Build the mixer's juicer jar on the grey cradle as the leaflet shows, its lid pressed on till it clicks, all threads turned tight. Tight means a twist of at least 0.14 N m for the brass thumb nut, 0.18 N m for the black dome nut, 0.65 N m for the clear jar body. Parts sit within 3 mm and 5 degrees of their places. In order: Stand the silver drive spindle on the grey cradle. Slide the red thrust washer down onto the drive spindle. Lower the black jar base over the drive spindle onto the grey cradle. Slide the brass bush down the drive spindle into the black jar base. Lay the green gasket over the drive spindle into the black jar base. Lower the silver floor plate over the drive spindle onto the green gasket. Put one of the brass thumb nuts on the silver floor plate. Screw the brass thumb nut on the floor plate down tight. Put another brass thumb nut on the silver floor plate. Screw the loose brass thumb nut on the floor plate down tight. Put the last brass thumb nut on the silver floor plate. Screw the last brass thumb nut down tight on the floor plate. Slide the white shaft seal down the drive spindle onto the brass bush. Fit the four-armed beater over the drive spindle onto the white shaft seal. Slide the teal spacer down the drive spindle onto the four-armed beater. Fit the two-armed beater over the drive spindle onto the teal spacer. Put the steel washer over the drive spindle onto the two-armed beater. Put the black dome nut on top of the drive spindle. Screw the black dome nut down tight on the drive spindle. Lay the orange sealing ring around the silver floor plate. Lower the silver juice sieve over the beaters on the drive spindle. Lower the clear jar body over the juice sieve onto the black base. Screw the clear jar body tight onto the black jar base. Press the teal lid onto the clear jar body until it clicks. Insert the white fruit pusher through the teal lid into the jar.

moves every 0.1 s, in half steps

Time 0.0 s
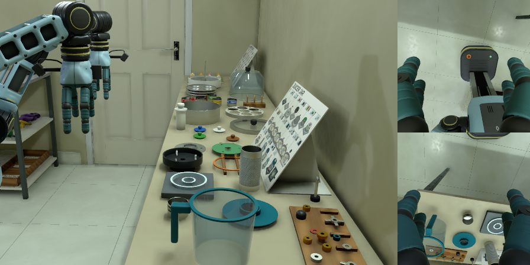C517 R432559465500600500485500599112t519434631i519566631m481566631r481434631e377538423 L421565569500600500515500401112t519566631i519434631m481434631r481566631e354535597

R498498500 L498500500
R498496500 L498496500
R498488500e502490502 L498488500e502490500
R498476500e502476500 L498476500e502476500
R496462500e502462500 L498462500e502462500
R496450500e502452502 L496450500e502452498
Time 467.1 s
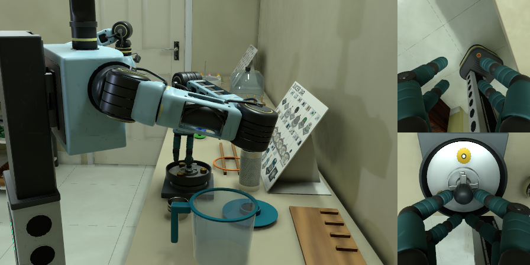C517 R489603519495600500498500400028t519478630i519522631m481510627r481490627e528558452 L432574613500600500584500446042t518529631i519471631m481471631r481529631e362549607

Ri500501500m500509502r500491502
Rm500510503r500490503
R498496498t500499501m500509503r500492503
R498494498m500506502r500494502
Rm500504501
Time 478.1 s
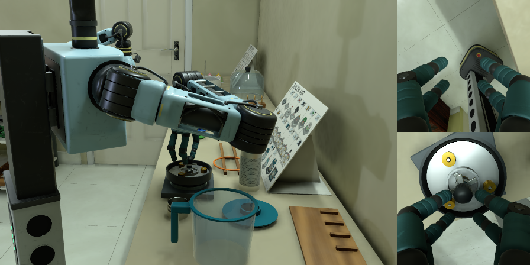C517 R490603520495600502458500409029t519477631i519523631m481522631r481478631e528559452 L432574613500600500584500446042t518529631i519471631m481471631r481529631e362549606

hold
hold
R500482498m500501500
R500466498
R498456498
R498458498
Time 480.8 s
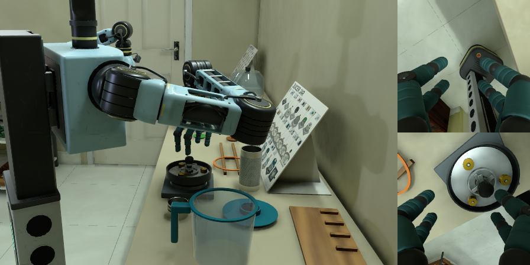C517 R499596529497600502437499423075t519456631i519547631m481547631r481453631e528556457 L432574613500600500584500446042t518529631i519471631m481471631r481529631e362549606

R587514588498574498500t500504500i500494500m500494500r500506500
R593514593499578496500t500512499i500481499m500481499r500519499
R594514596499578496500t500503500i500496500m500496500r500504500
R594514596499580496500t500512499i500483498m500483498r500517498
R591520593501576496500t500495501i500505500m500505500r500495500
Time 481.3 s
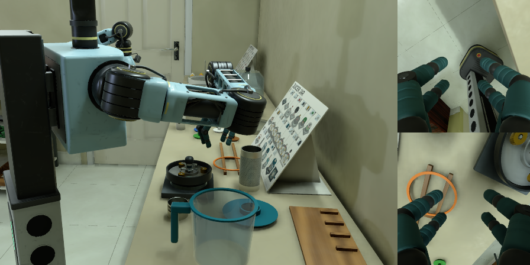C517 R515599547498600500408498461053t519465631i519534631m481534631r481466631e525555471 L432574613500600500584500446042t518529631i519471631m481471631r481529631e362549606

R582530583501570496500t500495500i500506500m500506500r500494500
R569546568501558496500
R551562550501544496500
R532568531501528496500
R517562516501516496500
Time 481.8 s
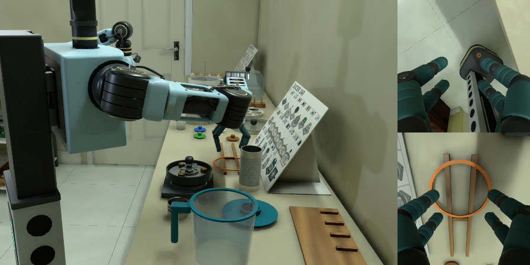C517 R529610561499600499400499499063t519460631i519540631m481540631r481460631e518555485 L432574613500600500584500446042t518529631i519471631m481471631r481529631e362549606

R507548506
R502534500
R500522498
hold
hold
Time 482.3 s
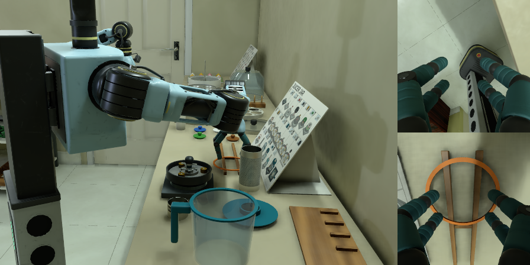C517 R530616562500600499400500501063t519460631i519540631m481540631r481460631e517558486 L432574613500600500584500446042t518529631i519471631m481471631r481529631e362549606

hold
hold
R499512496
R501524496
R501532494
R501534496
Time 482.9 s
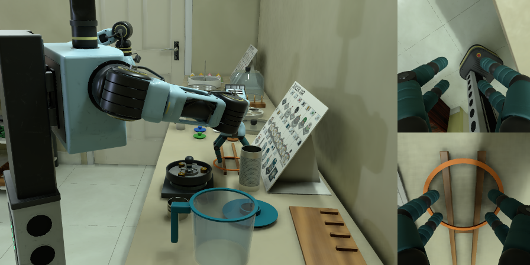C517 R530620562500600499400500501063t519460631i519540631m481540631r481460631e516559486 L432574613500600500584500446042t518529631i519471631m481471631r481529631e362549606

R499528496
R499520496t500494500i500506500m500506500r500494500
R498512498t500492500i500508500m500508500r500492500
hold
hold
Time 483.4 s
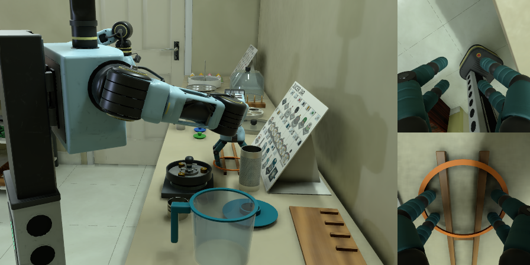C517 R530623562500600500400500501072t519455631i519544631m481543631r481456631e516561486 L432574613500600500584500446042t518529631i519471631m481471631r481529631e362549606

Rt500496500i500505500m500505500r500496500
Rm500506500r500495500
Rt500495500i500506500m500507500
Ri500507499m500508499r500494499
Rt500494500i500508499r500493499
Rm500509499
Rt500493499i500509499m500510499r500492499
Ri500510499m500511499r500491499
R501500496t500492499i500511499m500512499
R501494496m500513498r500490498
R501486496t500491499i500512498r500489498
R498476498t500490499i500513498m500514498
R498468498m500515498r500488499
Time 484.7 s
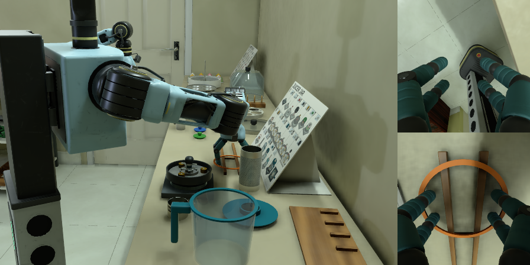C517 R530621561500600500400500501073t518455631i519544631m481544631r481456631e516560486 L432574613500600500584500446042t518529631i519471631m481471631r481529631e362549606

R498468498t500490499i500514498
R498472498t500489498i500515497m500516497r500487498
Rm500517497r500486498
Rt501488498i500516497m500518497
Ri500517497r500485498
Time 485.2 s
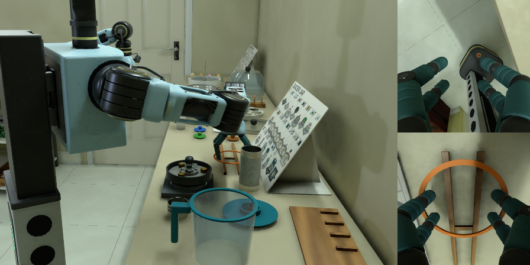C517 R530617561500600500400500501073t518455631i519544631m481544632r481456631e517559486 L432574613500600500584500446042t518529631i519471631m481471631r481529631e362549606

Rt501487498i500518497m500519496
Rm500520496r500484497
Rt501486498i500519497m500521496r500483497
R499488496i500520497m500522496
R499470496t501485497m500523495r500482496
R496446491i500521496
R487422483t501484497i500522496m500524495r500481497
